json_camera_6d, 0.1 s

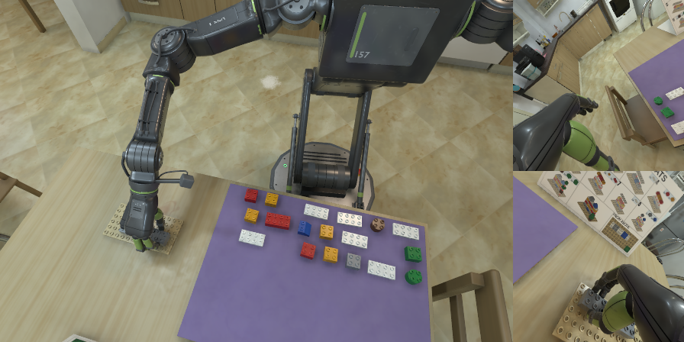R -253 164 733, 1 55 84, -27 81 -52, 26, tips 16 26 124, 24 67 126, 6 66 125, -10 43 56, -22 41 51. L 551 25 491, 0 53 85, 11 -84 53, 96, tips 15 12 123, 21 -106 124, 4 -106 125, -13 -107 122, -28 -104 102. Base. Camera 738, -1 -53 -85
{"right": {"position": [-0.253, 0.164, 0.733], "rotation": [0.963, 0.218, -0.157, -0.269, 0.809, -0.522], "gripper": 0.026, "thumb": [0.016, 0.026, 0.124], "index": [0.024, 0.067, 0.126], "middle": [0.006, 0.066, 0.125], "ring": [-0.010, 0.043, 0.056], "little": [-0.022, 0.041, 0.051]}, "left": {"position": [0.551, 0.025, 0.491], "rotation": [-0.994, -0.092, 0.063, 0.112, -0.842, 0.528], "gripper": 0.096, "thumb": [0.015, 0.012, 0.123], "index": [0.021, -0.106, 0.124], "middle": [0.004, -0.106, 0.125], "ring": [-0.013, -0.107, 0.122], "little": [-0.028, -0.104, 0.102]}, "base": [0.000, 0.000, 0.000]}

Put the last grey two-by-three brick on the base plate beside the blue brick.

{"right": {"position": [-0.254, 0.164, 0.735], "rotation": [0.963, 0.218, -0.157, -0.269, 0.809, -0.522], "gripper": 0.011, "thumb": [0.018, 0.053, 0.115], "index": [0.022, 0.051, 0.121], "middle": [0.005, 0.055, 0.120], "ring": [-0.010, 0.043, 0.056], "little": [-0.021, 0.040, 0.051]}, "left": {"position": [0.551, 0.026, 0.491], "rotation": [-0.994, -0.093, 0.062, 0.112, -0.842, 0.528], "gripper": 0.096, "thumb": [0.015, 0.012, 0.123], "index": [0.021, -0.106, 0.124], "middle": [0.004, -0.106, 0.125], "ring": [-0.013, -0.107, 0.122], "little": [-0.028, -0.104, 0.102]}, "base": [0.000, 0.000, 0.000]}
